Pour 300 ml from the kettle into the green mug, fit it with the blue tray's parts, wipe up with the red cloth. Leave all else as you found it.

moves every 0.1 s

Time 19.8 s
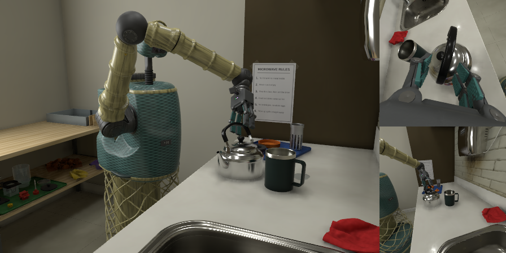C512 R547566536490573432442551563059e448475542

hold
R500500500
R500500501500500500460
R500500500500500500460
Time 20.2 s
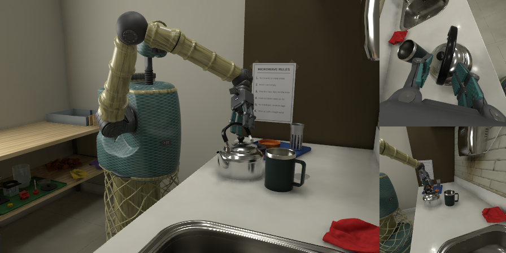C512 R547566536490573432442551563055e448476542

R500500500500500500460
R500499500500500500466
R500499501
hold
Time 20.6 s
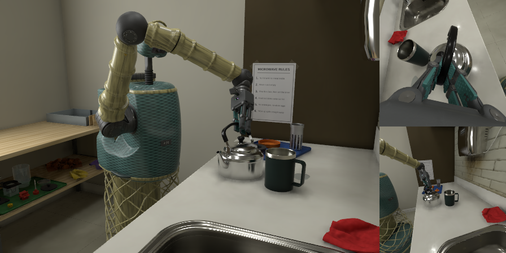C512 R547566535490573432442551563015e448476542

hold
hold
hold
hold
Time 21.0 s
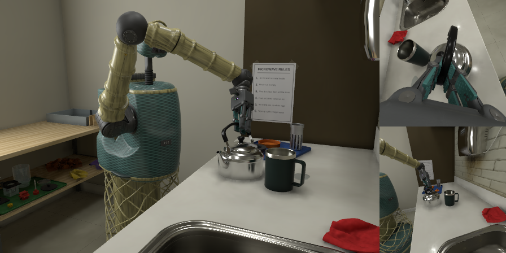C512 R547566535490573432442551563015e448476542

R500498501
hold
hold
R500497501501500501500
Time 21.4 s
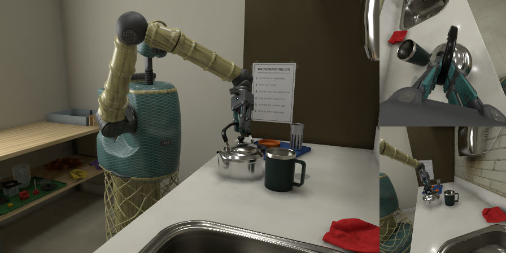C512 R547566535490573432442551564015e448476542

R501497499503500503500
R503497497506500505500
R504496496508500507500e505510490
R505496495510500509500e507513489
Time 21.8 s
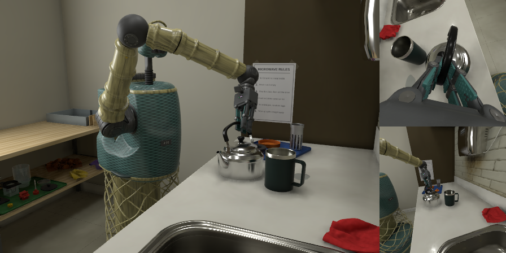C512 R548565535484578439438540568015e449478539

R505496494512500511500e509513489
R505496494512500511500e512514490
R505496494512500511500e513514491
R505494495511499510500e513512495
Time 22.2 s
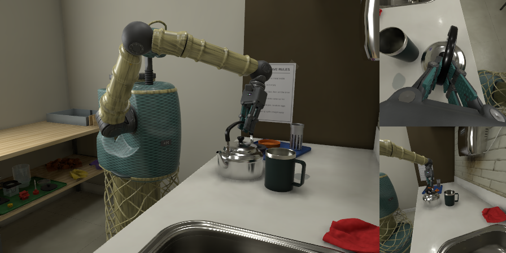C512 R551564532469584457433513574015e454485535

R505490496510499509500e512502505
R507484502507497507500e512491517
R512476511504494504500e511483527
R518474518502491501500e511482530
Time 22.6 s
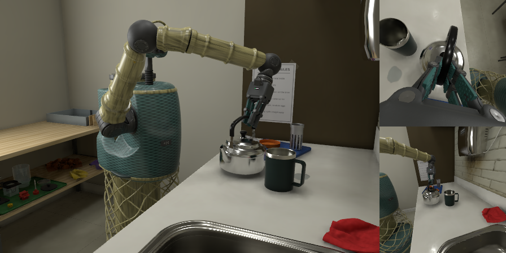C512 R554559532464587465430500571015e458483539

R524474521501488500500e512489523
R530475518501485499500e515497514
R536476513503484499500e517503509
R538476504504484498500e517507505
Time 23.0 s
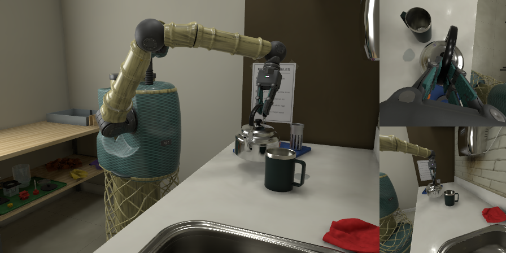C512 R569548540476590463414498552015e464481545

R537476495503484498500
R532479488502486498500
R526483485502488498500
R518487487501491498500
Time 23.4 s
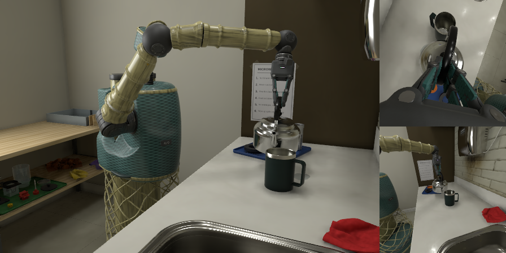C512 R582541536485592464406499535015e470485546

R510491490500495499500
R504494495
hold
R499497501499500500500
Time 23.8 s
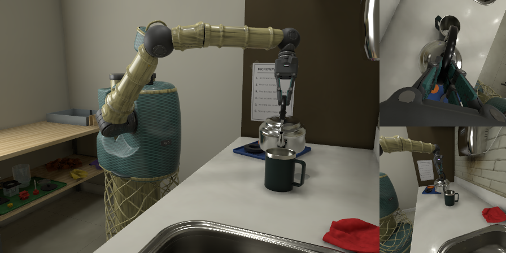C512 R585540533488593464405499530015e471487545

hold
R499496500
hold
hold
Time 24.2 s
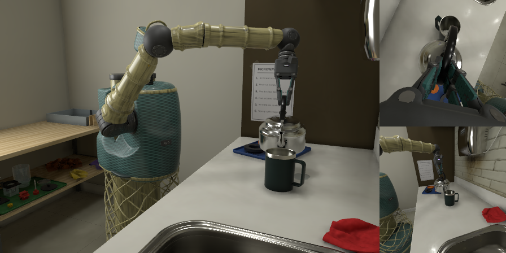C512 R585540533488593464405500530015e471487545

hold
hold
hold
R499494499501500500500
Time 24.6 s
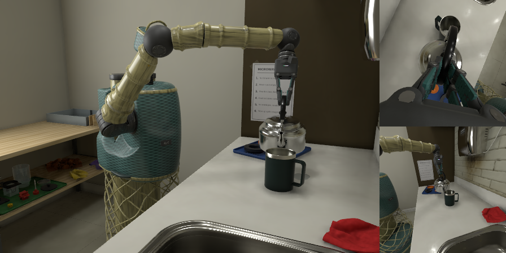C512 R584540533488593464405500530015e471487545

R498491496503500499500
R496488490506500497500
R495486486509500496500e489510480
R493485482512500496500e488513477
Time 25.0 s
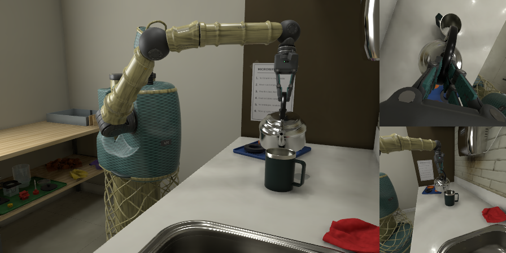C512 R583536529492596475405500530015e468489539

R492485480514500496500e487513478
R492485480514500495500e488513479
R493486481514500495500e489513481
R493488479514500495500e490515480
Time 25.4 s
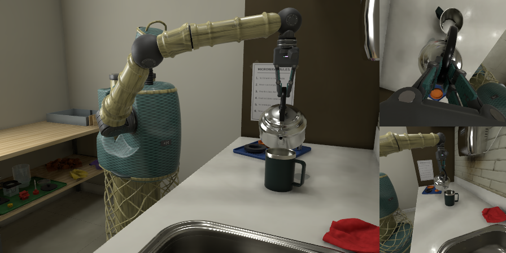C512 R580531521499600498405500530015e463496529

R493490479514500495500e491516481
R493492480513500496500e493515485
R494492484512500496500e494513488
R495493489508500497500e496509491
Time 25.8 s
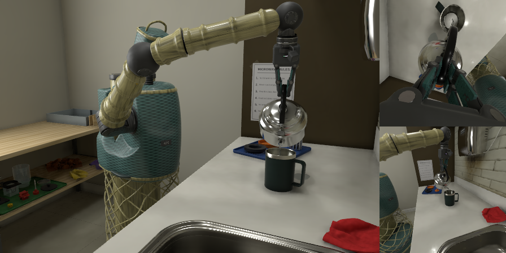C512 R578528512506598519405500530015e460503521

R497494493505500498500e497506495
Re499503498
R500496500502500499500
R499496501502500499500
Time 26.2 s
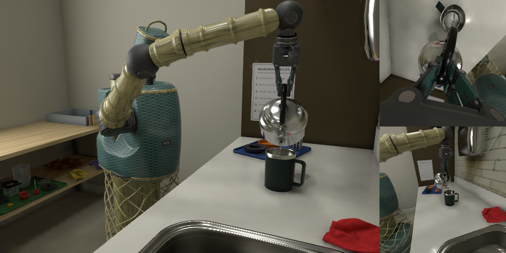C512 R577528510507597522405500530015e459504520

hold
R499496500502500500500
hold
R500497501502500499500
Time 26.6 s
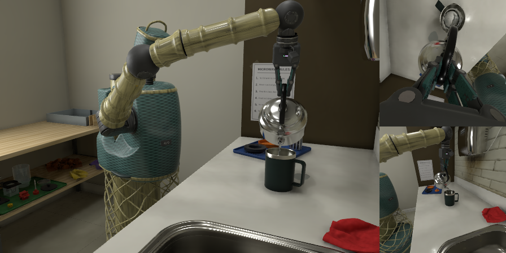C512 R577528510507597524405499530015e460505520

hold
hold
hold
hold
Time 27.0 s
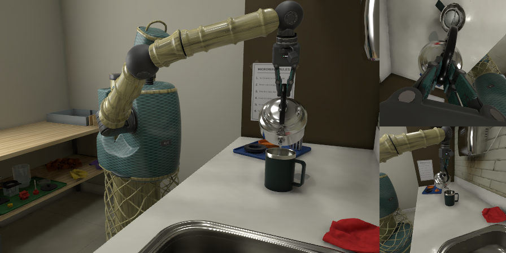C512 R577528510507597524405500530015e459505520

hold
hold
hold
hold
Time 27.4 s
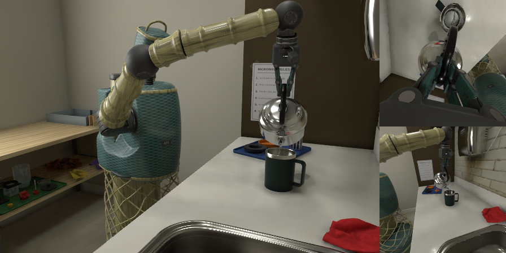C512 R577528510507597524405500530015e459505520

hold
hold
hold
hold
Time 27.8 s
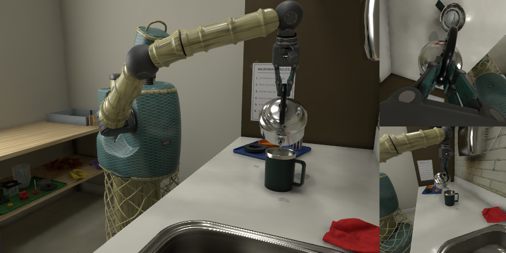C512 R577528510507597524405500530015e459505520

hold
hold
hold
hold
